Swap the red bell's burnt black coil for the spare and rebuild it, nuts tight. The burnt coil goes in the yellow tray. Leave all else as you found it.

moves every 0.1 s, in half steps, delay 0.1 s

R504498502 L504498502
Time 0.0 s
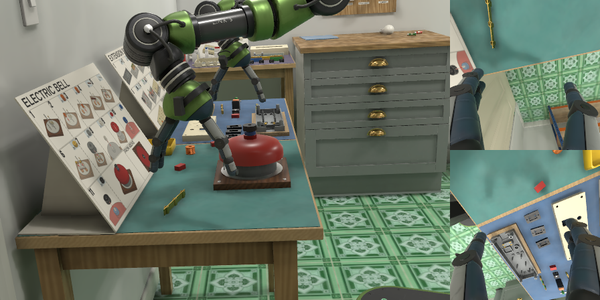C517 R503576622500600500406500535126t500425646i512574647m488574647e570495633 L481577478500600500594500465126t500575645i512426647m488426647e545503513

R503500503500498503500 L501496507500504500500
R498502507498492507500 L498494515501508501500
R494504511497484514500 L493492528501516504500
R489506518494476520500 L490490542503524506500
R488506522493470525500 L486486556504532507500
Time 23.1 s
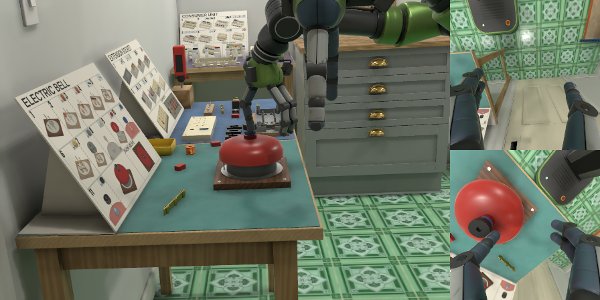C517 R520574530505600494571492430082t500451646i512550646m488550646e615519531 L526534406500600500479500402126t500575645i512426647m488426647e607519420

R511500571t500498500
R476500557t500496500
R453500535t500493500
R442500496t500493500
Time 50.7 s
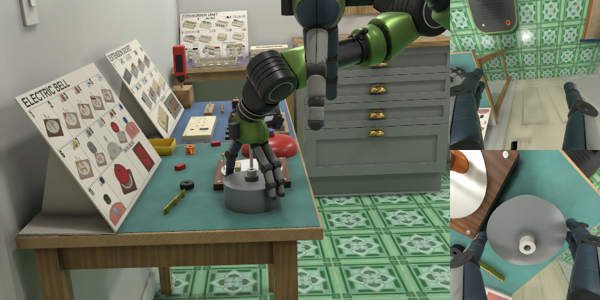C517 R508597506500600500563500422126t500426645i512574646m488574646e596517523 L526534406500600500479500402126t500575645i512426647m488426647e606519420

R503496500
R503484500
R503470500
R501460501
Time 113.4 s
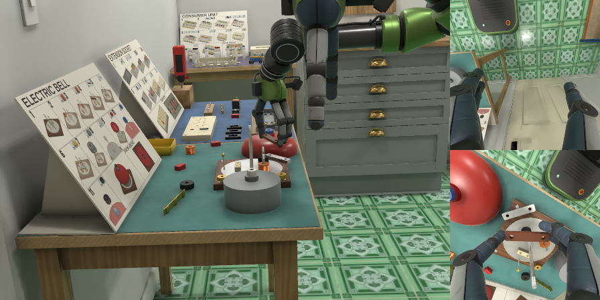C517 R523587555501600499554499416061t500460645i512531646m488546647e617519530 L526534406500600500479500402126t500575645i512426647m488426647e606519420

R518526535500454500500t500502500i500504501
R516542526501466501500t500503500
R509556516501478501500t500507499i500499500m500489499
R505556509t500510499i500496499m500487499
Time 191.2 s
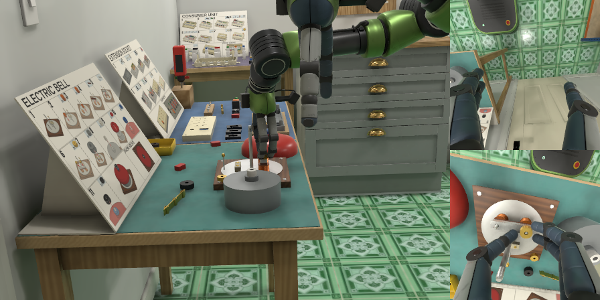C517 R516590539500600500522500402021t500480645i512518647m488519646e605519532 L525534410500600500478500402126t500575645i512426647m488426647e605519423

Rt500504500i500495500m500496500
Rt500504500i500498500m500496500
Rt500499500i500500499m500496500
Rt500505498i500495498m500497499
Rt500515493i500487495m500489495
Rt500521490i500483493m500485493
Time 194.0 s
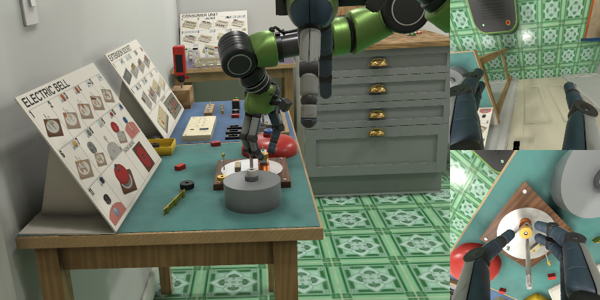C517 R517590538500600500429500430033t500473646i512524647m488523647e588516532 L525534410500600500478500402126t500575645i512426647m488426647e605519423

R500500500500462500500t500504499
R500500500501426501500
R501500501501396501500
R504498502501384501500
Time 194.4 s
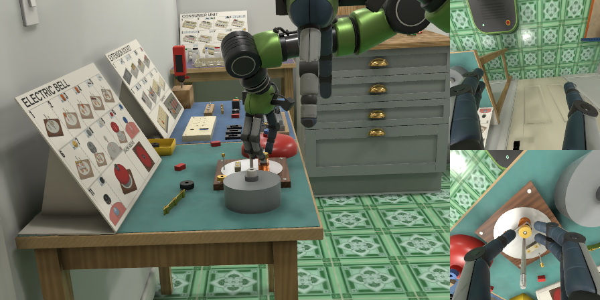C517 R516590538500600500447500415029t500476646i512523647m488523647e590516531 L525534410500600500478500402126t500575645i512426647m488426647e605519423

R503498503500380500500
R501498501501386501500
R501498501501418501500
R501498501501454501500
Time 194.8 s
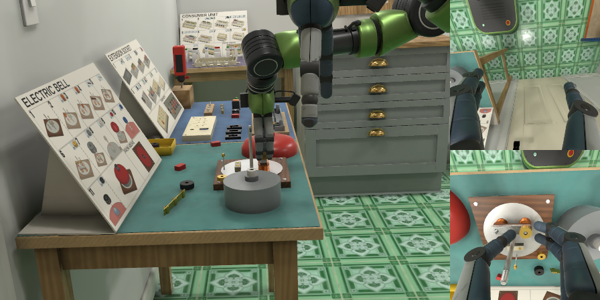C517 R516590538500600500509500400029t500476645i512523647m488523647e601518532 L525534409500600500478500402126t500575645i512426647m488426647e605519423

hold
hold
hold
hold
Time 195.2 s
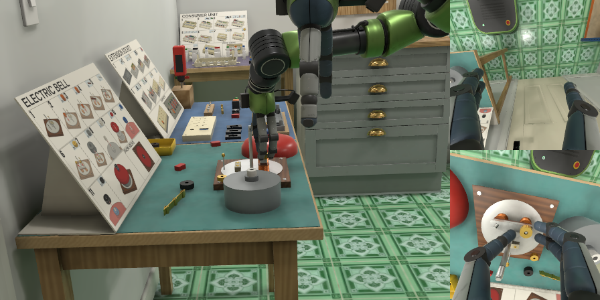C517 R516590538500600500522500402029t500476645i512523647m488523647e604519532 L525535410500600500478500402126t500575645i512426647m488426647e605519423

Rt500505500i500495500m500494500
hold
Rt500505500i500495500m500494500
Rt500505500i500495500m500494500
Rt500505500i500495500m500494500
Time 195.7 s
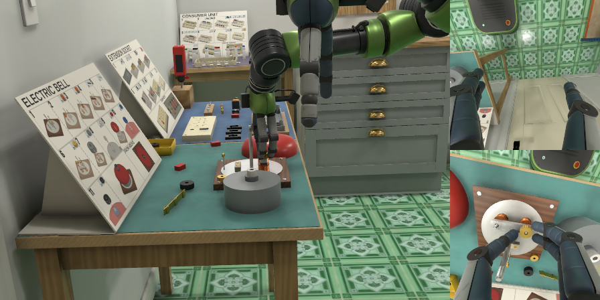C517 R516590538500600500522500402021t500480645i512519647m488519647e605519532 L525534410500600500478500402126t500575645i512426647m488426647e605519423

Rt500505500i500495500m500494500
Rt500501500i500495500m500499499
Rt500501500i500499500m500497499
Rt500512495i500492497m500489496
Rt500522489i500484492m500482492
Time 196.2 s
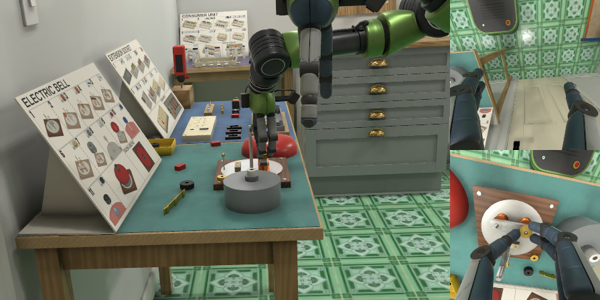C517 R516590538500600500522500402013t500484646i512514647m488515647e605519532 L525534409500600500478500402126t500575645i512426647m488426647e605519423

hold
Rm500483492
R503502500500520500500t500513494i500487495m500486494
R503502500500556500500m500485494
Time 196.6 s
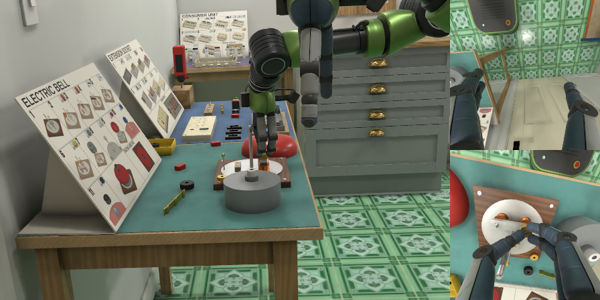C517 R516590538500600500522500402002t500492642i512511645m488511646e605519532 L525534409500600500478500402126t500575645i512426647m488426647e605519423

R504502499500590500500t500514493i500486494m500484493
R504504499500612500500t500515492
R503504497499620499500t500516492i500485493m500483492
R501504499499624499500t500517491m500482492
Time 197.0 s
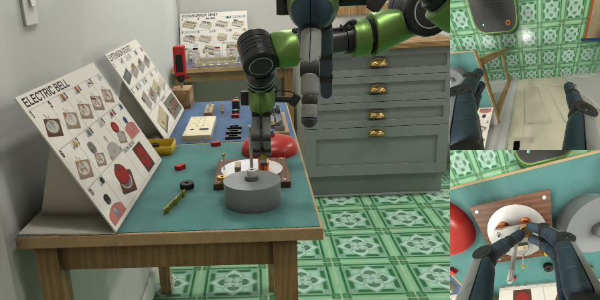C517 R516590538499600500485500401003t500491643i512510646m488511646e598518531 L525534410500600500478500402126t500575645i512426647m488426647e605519423

R501504499499604499500
R499506499500570500500t500518491i500485492m500479491
R499506501t500519490
hold
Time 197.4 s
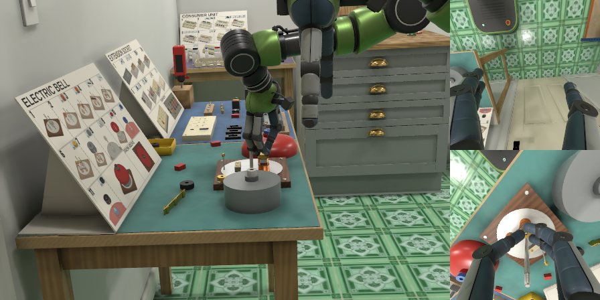C517 R517589538500600500431500427001t500491642i512506645m488513646e589516531 L525535409500600500478500402126t500575645i512426647m488426647e605519423

Rt500520489i500487492m500477490
hold
Rt500521488m500477489
Rt500513493i500494495m500484493
Rt500497500i500507500m500499498
Rt500486503i500517502m500509500
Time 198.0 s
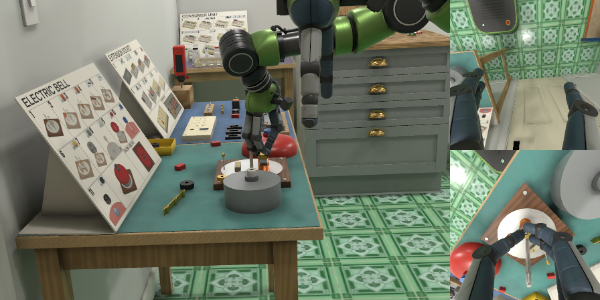C517 R517589538500600500429500429001t500491642i512506644m488513646e589516531 L525534409500600500478500402126t500575645i512426647m488426647e605519423

R497504503t500483504i500519503m500511501
Rt500480505i500522503m500512501
Ri500512502m500507501
Rt500497500i500503500m500502500
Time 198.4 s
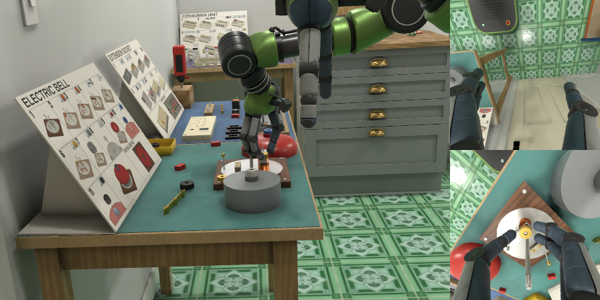C517 R516590538500600500429500430032t500475646i512524647m488524647e588516531 L525535410500600500478500402126t500575645i512426647m488426647e605519423

R503496500t500502500i500498500m500499500
R504490499500494500500
R503482500500486500500t500502500
R503472500500478500500
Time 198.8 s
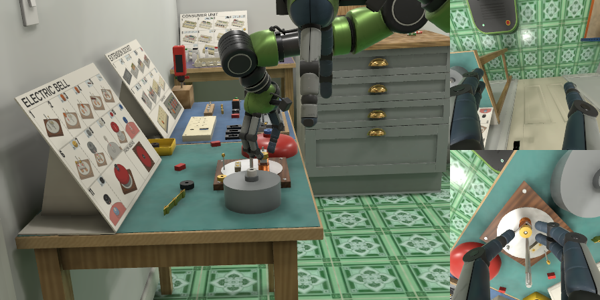C517 R516589538500600500430500429032t500475646i512524647m488524647e589516532 L525534410500600500478500402126t500575645i512426647m488426647e605519423

R501464501500472500500
R500460497500466500500
R497462494500462500500
R491476481500458500500
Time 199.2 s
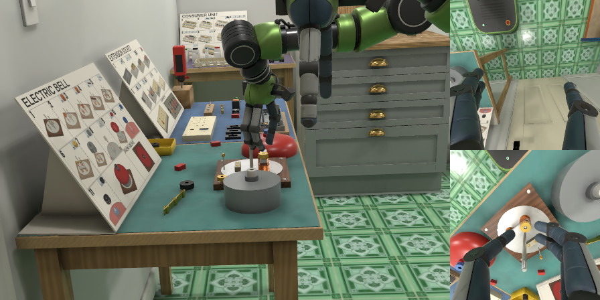C517 R516584538500600500442500419032t500475646i512524647m488524647e591517531 L525534410500600500478500402126t500575645i512426647m488426647e605519423

R483492470500454500500
R475510458500452500500
R469518452500450500500
R467524449500450500500
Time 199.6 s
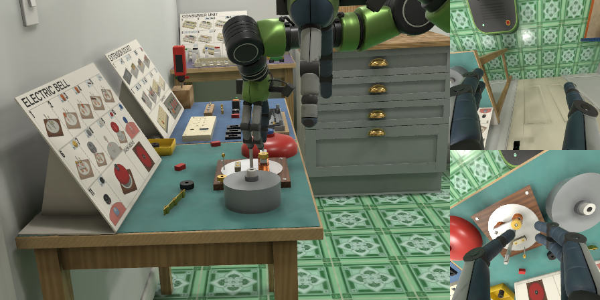C517 R514583534500600500461500408032t500475646i512524647m488524647e592517530 L525534410500600500478500402126t500575645i512426647m488426647e605519423

R465524453500448500500
R462524467501448501500
R455524484500448503500
R449522501499450501500
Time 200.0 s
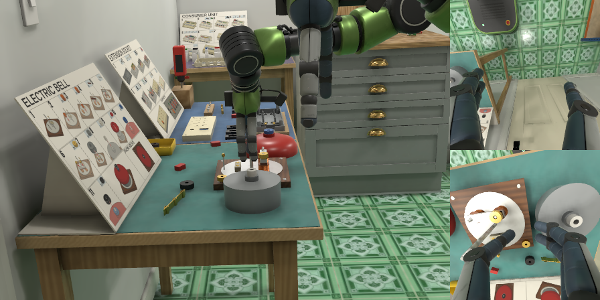C517 R507587526500600500492501400032t500475646i512524647m488524647e589516528 L525534409500600500478500402126t500575645i512426647m488426647e605519423

R443522512499450501500
R444522519500450500500
R445522520500452503500
R457518515500460503500
